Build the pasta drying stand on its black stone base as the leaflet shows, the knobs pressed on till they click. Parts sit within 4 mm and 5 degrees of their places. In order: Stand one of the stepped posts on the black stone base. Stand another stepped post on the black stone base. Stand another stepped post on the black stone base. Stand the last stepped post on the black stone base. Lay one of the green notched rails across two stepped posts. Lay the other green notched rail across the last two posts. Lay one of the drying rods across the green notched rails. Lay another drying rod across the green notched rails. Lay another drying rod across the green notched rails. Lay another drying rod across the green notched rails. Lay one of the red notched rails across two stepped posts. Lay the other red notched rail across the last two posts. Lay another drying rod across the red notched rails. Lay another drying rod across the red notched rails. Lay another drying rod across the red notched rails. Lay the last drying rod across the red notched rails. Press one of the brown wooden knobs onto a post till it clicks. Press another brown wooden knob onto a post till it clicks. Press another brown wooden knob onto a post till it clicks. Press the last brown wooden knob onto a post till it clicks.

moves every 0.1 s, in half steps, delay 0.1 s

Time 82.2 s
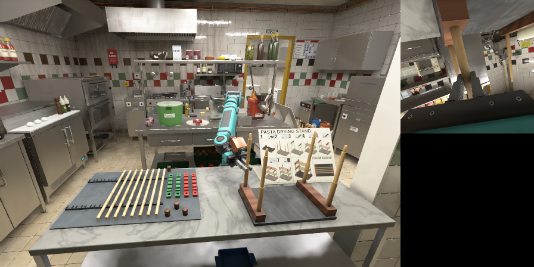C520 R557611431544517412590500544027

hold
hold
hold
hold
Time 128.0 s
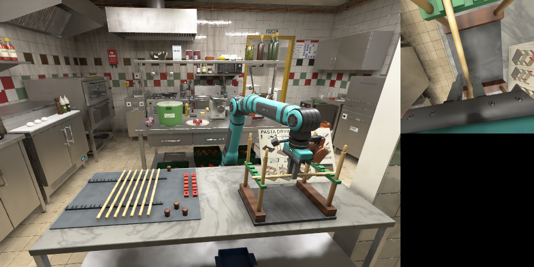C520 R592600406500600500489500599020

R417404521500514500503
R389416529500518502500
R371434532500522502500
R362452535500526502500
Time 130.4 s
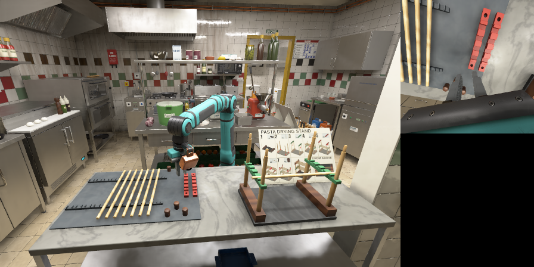C520 R477619433500600500587500550023

R369560544499548502500
R374558543499546502500
R383554540499542502500
R406542535499534502500
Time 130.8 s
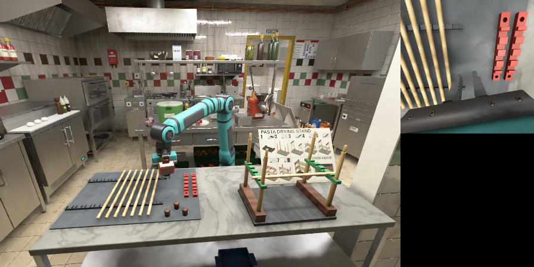C520 R454630440500600500597500523023

R432530525502524502500
R461514516502514502500
hold
hold
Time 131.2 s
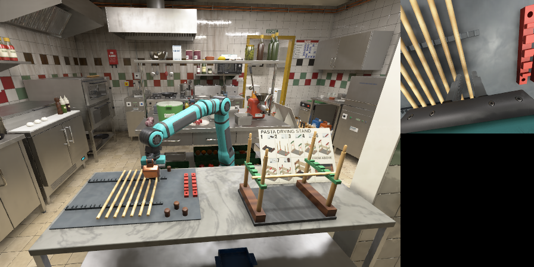C520 R443635443500600500599500510023

hold
hold
R500508502
R500518502
R500538502
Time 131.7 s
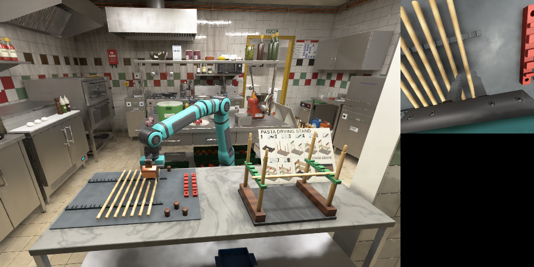C520 R443636444499600501600501510023

R500552502498502498500
R502552502
R500542502
R502524502
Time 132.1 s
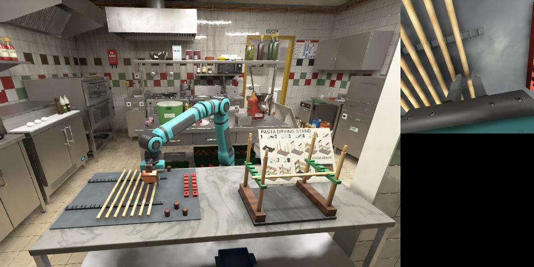C520 R443642444500600500600500509023

hold
hold
hold
R502498504500500500483
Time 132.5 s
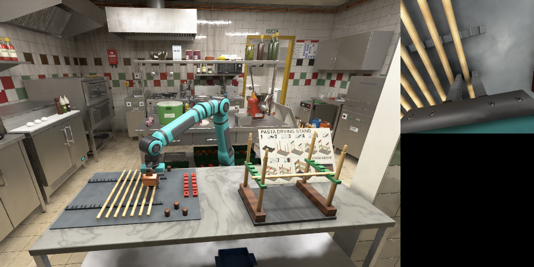C520 R443646443500600500600500509023

hold
hold
hold
hold
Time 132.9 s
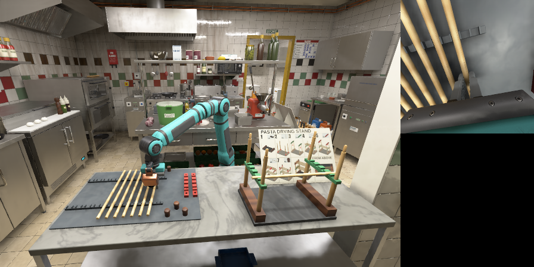C520 R443646444500600500600500509011

hold
R500482502
R502466502500498500500
R508438501500496500500
R522416498500490500500
R553402493500478500500
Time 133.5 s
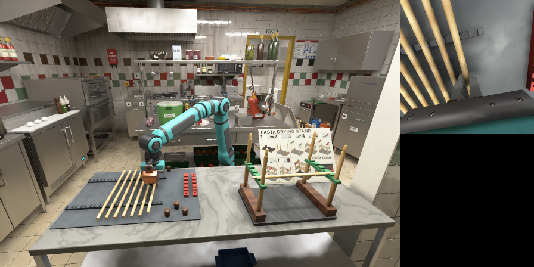C520 R443641444500600500600500510011

R584402489500466500500
R609404484500456500500
R623410482500452500500
R628414480500450500500
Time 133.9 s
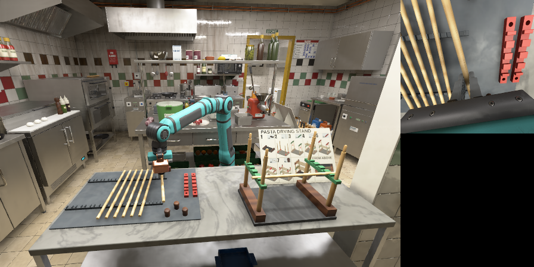C520 R458624441500600500595500530011

R630416481498448499500
R630418480498448499500
R631420481499448497500
R632422478501450498500
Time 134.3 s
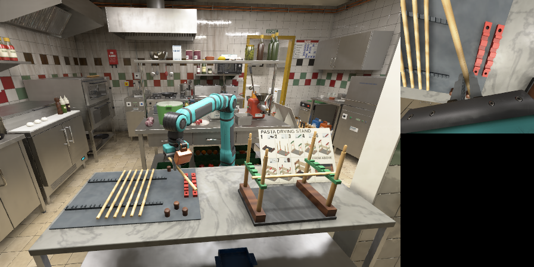C520 R475613438499600500585501552011

R633422478501450498500
R634422477500450500500
R634426474498450499500
R634428474499452499500
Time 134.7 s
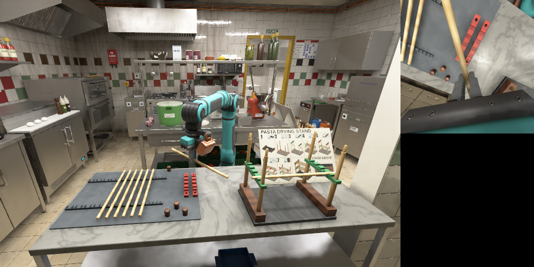C520 R496602434499600500568500573011

R635428473499454498500
R635430470502456499500
R638432469502458499500
R639438465502460499500
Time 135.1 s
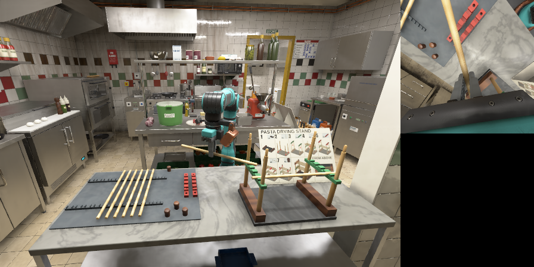C520 R516591429499600500548500588011

R641444464499462498500
R642452461499466498500
R643460460499468498500
R647476460499470498500
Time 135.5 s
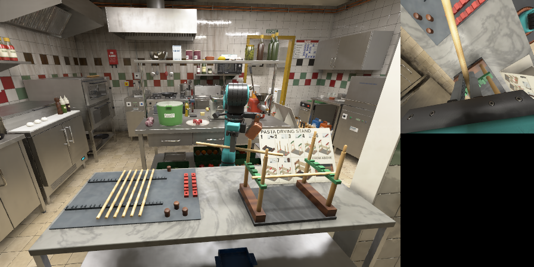C520 R538583424499600500529500596011

R648490465499470498500
R651504470500470498500
R650518475500470498500
R651530479500468498500
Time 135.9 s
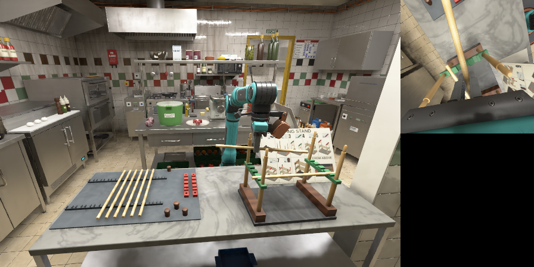C520 R563582417500600500511500599011

R645542486500468500500
R634556491500470500500
R616568493500474500500
R584566495500480498500
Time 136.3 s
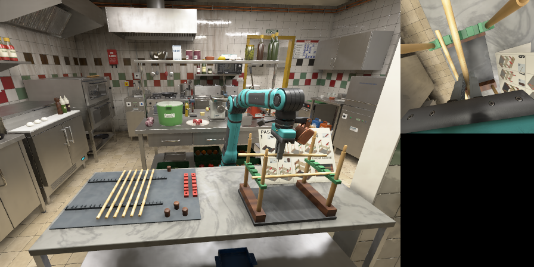C520 R585590415499600500495499600011

R552556499
R524534502498494498500
hold
hold
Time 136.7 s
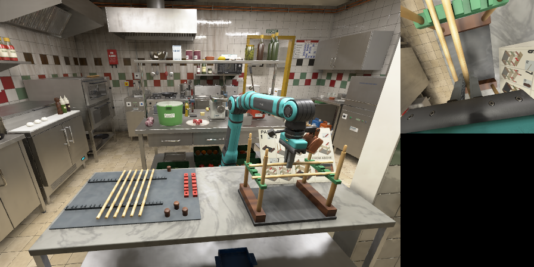C520 R591597414500600500489500599011

R502500502
hold
hold
R500510502
R500520500
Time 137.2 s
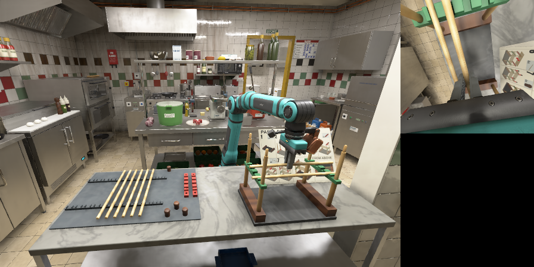C520 R591597414500600500489500599011

R500530500
R500532500
R500530502
R500526502
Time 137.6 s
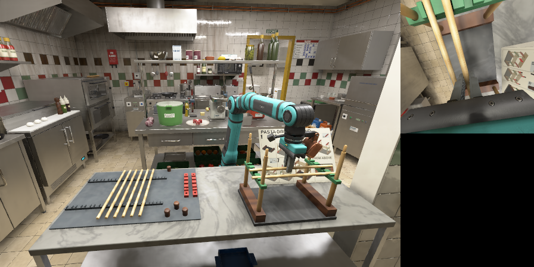C520 R591602414500600500489500599011

R502516502500500500500
hold
hold
hold
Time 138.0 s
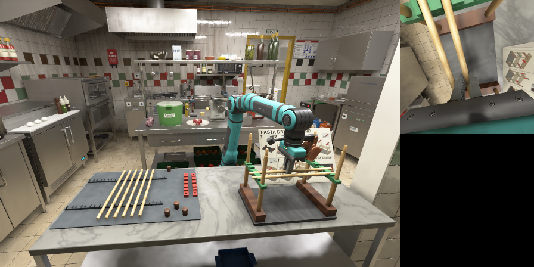C520 R591605414500600500489500599011

R500498502500500500510
R500498502500500500509
hold
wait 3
R500484502
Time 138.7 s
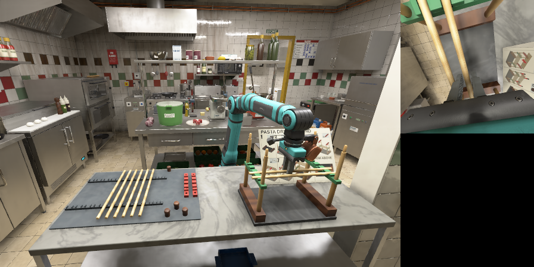C520 R591605414500600500489500599020

R498466502
R490436503500502500500
R474412501500504500500
R441402502500510500500
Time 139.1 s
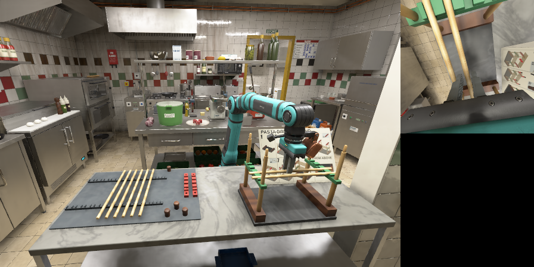C520 R591600414500600500490500599020

R407406501500514500503
R377422503500520500500
R361440505500524500500
R353460510500530502500
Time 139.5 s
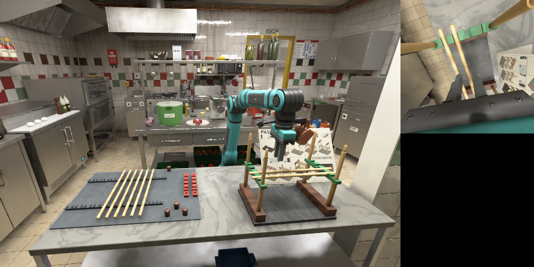C520 R574585414501600500499500600023

R350476513500534502500
R348496516500536502500
R347512520500538502500
R350528523500540502500
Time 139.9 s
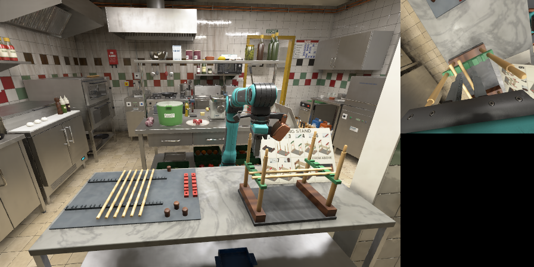C520 R551583416500600500517499598023

R353540528500542502500
R357550531500542502500
R360556533499544502500
R363562532499544503500
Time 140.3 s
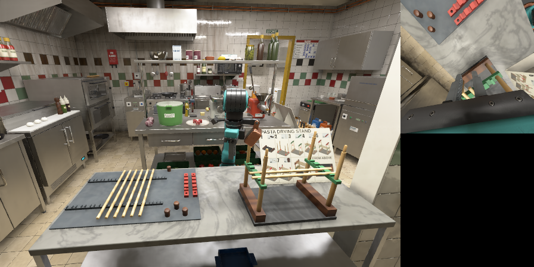C520 R531589419500600501536499593023

R364566533498544501500
R367570533500544500500
R368572534500544500500
R368572536501544502500
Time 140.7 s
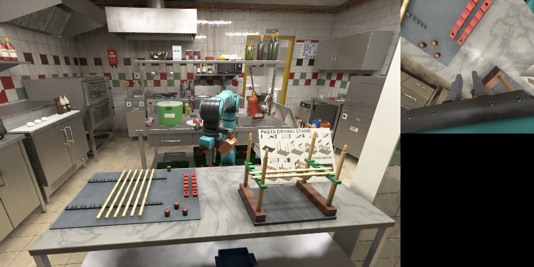C520 R507601424501600500560499580023

R367572536500544503500
R366570537500546503500
R365568537500546503500
R365566538499546501500
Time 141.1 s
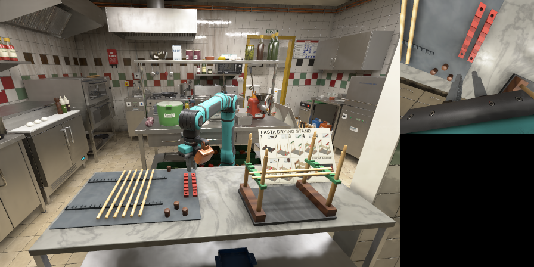C520 R486612429500600500577499564023

R365564539499544502500
R366562539499546502500
R364560539502546501500
R362560538502546501500
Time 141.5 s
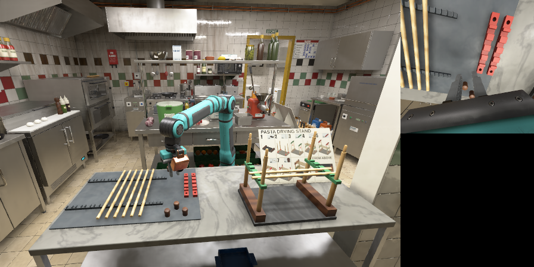C520 R468621434500600500589500546023

R362558539502544501500
R367552537499544502500
R374548536499540502500
R399536529499534502500
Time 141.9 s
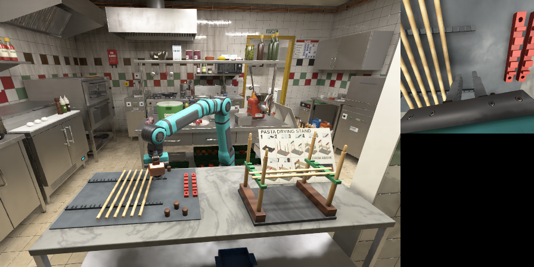C520 R447630440501600500597499523023

R426526521500524502500
R459514514500514502500
R481506508
hold
